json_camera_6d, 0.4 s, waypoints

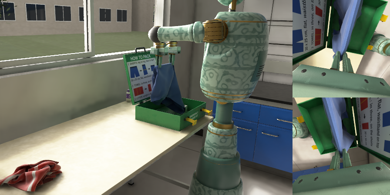R 182 -246 2039, -2 96 26, -81 -17 56, 10. L 83 -214 1909, -3 96 27, 82 18 -55, 10. Base. Camera 684, 3 -96 -27
{"right": {"position": [0.182, -0.246, 2.039], "rotation": [-0.581, 0.201, -0.789, -0.814, -0.171, 0.556], "gripper": 0.010}, "left": {"position": [0.083, -0.214, 1.909], "rotation": [0.579, -0.205, 0.789, 0.815, 0.178, -0.551], "gripper": 0.010}, "base": [0.000, 0.000, 0.000]}

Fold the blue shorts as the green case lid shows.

{"right": {"position": [0.182, -0.246, 2.040], "rotation": [-0.581, 0.203, -0.788, -0.814, -0.171, 0.556], "gripper": 0.005}, "left": {"position": [0.083, -0.214, 1.908], "rotation": [0.579, -0.203, 0.790, 0.815, 0.178, -0.551], "gripper": 0.005}, "base": [0.000, 0.000, 0.000]}
